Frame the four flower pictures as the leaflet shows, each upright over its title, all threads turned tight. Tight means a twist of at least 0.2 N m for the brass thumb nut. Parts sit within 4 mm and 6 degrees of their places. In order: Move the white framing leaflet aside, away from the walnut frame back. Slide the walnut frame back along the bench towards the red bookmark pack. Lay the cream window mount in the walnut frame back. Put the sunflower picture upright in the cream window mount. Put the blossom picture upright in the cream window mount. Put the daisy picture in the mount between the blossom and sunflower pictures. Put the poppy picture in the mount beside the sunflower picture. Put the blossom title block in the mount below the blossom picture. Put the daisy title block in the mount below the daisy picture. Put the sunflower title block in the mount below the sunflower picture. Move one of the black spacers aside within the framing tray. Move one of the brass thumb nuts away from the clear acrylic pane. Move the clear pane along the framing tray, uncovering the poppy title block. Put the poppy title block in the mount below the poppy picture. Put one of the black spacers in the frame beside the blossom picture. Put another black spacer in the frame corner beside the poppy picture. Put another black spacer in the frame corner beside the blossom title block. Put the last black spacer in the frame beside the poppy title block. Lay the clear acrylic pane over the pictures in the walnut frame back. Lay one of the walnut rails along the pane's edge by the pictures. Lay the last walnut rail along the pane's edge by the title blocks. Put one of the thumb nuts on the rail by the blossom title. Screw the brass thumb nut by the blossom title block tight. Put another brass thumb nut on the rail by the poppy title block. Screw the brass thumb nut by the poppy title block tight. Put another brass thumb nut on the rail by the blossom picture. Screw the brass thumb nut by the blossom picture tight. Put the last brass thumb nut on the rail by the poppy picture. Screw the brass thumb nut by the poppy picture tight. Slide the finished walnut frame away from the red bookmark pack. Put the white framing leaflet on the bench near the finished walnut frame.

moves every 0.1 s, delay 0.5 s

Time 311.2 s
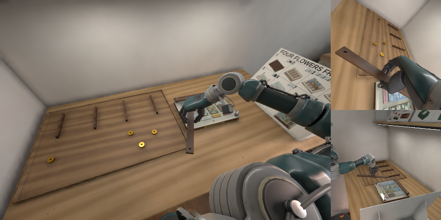C547 R530609339500600500401500516024t515527624i524566625m506566624r490542556l478542551e612561281 E462546

R533510517500532499500e501500493
R523513512500523499500
R513514507500514499500
R505510503
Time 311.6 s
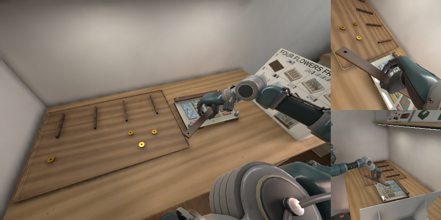C547 R551610349500600500432500573024t515527624i524566625m506566624r490542556l478542551e616562267 E462546

hold
R499500500501500500500
hold
hold
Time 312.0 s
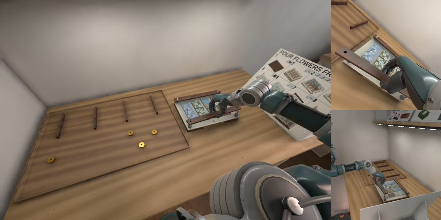C547 R564615355501600500467500594024t515527624i524566625m506566624r490542556l478542551e616562262 E462546

hold
hold
hold
R498500501
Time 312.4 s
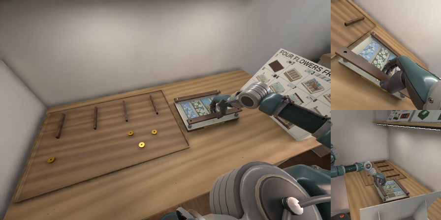C547 R565617356501600501470500595024t515527624i524566625m506566624r490542556l478542551e616562263 E462546

Rt501508498i499494498m500495498r500501500
R499500500
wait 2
R502500499500502500500
R504502499
hold
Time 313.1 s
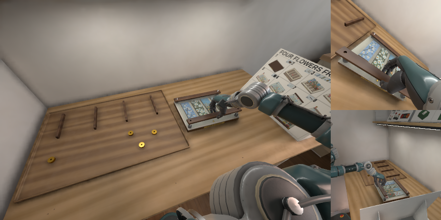C547 R565617356501600501470500595024t515527624i524566625m506566624r490542556l478542551e616562263 E462546

R500500499500501499500
hold
hold
R498501500
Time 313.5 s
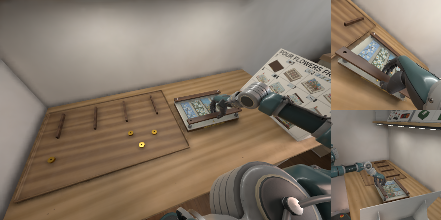C547 R565617356501600501471500596024t515527624i524565625m506566624r490543556l478542551e616562263 E462546

R498502501
R498502500
R499501499
R499501499
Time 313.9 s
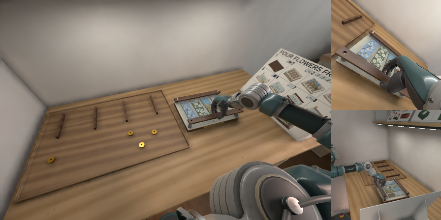C547 R566618356501600501472500596024t515527624i524565625m506566624r490543556l478542551e616562262 E462546

R499502499
R499503499
R499503500
R499502500
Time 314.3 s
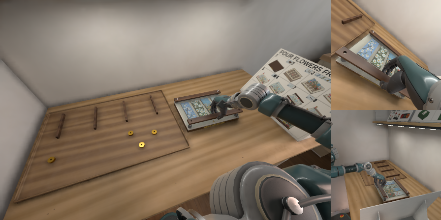C547 R566619356501600500472500596024t515527624i524565625m506566624r490543556l478542551e616562263 E462546

R499500499500499500500
hold
hold
R499505500
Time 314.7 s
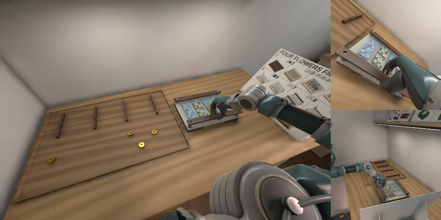C547 R566620356501600501472500596024t515527624i524565625m506566624r490543556l478542551e616562263 E462546

R500510500
R500509500
R499505499t501507499i499497499m500497499
R499502499t500502500i500499500m500499500
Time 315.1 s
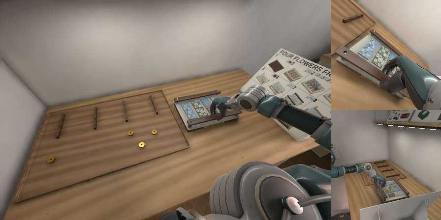C547 R566620356501600500472500596024t515527624i524565625m506566624r490543556l478542551e616562263 E462546

Rt500499500i500501500m500501500
Rt500499500i500501500
Rt500498500i500502500m500502500
Ri500502500m500502500
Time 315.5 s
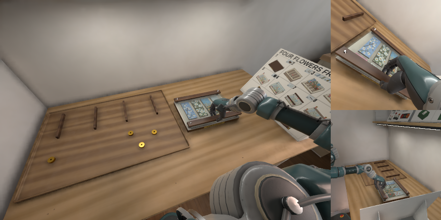C547 R566623356501600500472500596024t515527624i524565625m506566624r490543556l478542551e616562263 E462546

hold
Ri500502500m500502501r500499502l500499503
R499498500t500499500i500502500m500502501r500498506
R499493500i500502500m500502501r500499505l501498506e500504499
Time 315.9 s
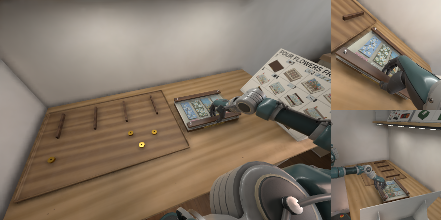C547 R566624356501600501472500596027t515525624i523567625m506567624r490543556l478542551e616562263 E462546

R499487500500500501500l501499503e500503498
R499484499r500500502
R499485499m500501500r500500502l500500502
R499491499499500500500r500500502
Rr500500502
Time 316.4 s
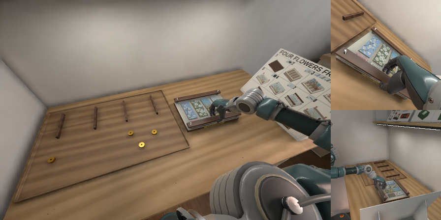C547 R566624356501600500472500596031t515523624i524570625m506570625r490541559l478541553e616562263 E462546

Rr500500502l500500502
hold
R497499499r500499501l501500501
R488493497500498500500
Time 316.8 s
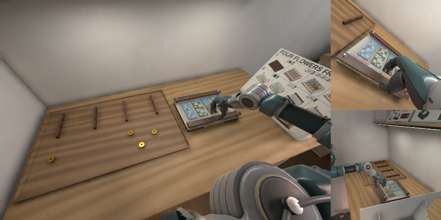C547 R566618356500600501472500596033t514523624i524571625m506571625r490541563l478539556e616562262 E462546

R477487494500495500500t501497500i500503500m500502500
R463486489500491500500e499499511
R451489486500489500500m500502500e497501519
R442492484500487500500t500499500e495498528
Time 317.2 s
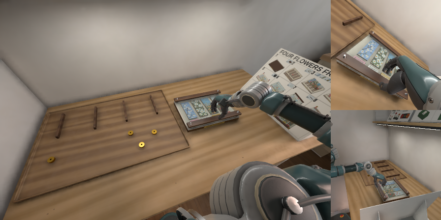C547 R566617356500600500472500596033t514523624i524571625m506571625r490541565l478539559e616562262 E462546

R438495483500486500500e493496534
R437497482500485500500e490496539
R436498482500485500500e486495545
R436500481500485500500
